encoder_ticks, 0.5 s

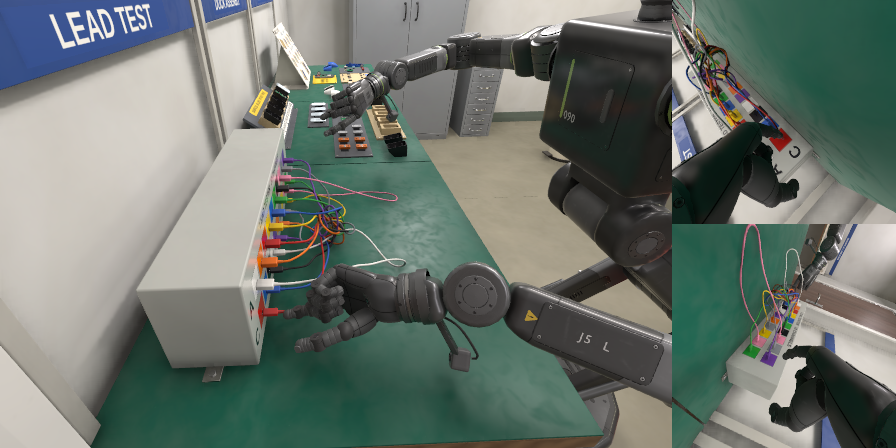R joints 72 75 -75 113 83 -11 -80, 569 -261 150, 94 -1 -34, 1 100 0, 39, tips 15 21 124, 29 110 121, 6 40 64, -10 37 59, -22 37 55. L joints 31 55 -34 105 23 -28 -60, 613 325 61, 91 38 -17, -32 90 30, 38, tips 15 -21 124, 22 -109 123, 5 -40 64, -10 -38 58, -22 -38 54. Torso joints 222. Base. Camera 572 622 431, -2 -83 -56, -100 4 -2
2870,2897,1200,3333,2998,1922,1136,39,15,21,124,29,110,121,6,40,64,-10,37,59,-22,37,55,2403,2675,1666,3246,2305,1728,1366,38,15,-21,124,22,-109,123,5,-40,64,-10,-38,58,-22,-38,54,222,0,0,2048

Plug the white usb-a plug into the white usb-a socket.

2869,2896,1200,3333,2997,1922,1137,39,15,22,124,29,110,121,5,41,64,-10,38,59,-21,37,55,2433,2658,1645,3216,2315,1730,1351,38,15,-21,124,21,-109,123,5,-40,63,-10,-37,58,-22,-38,54,222,0,0,2048
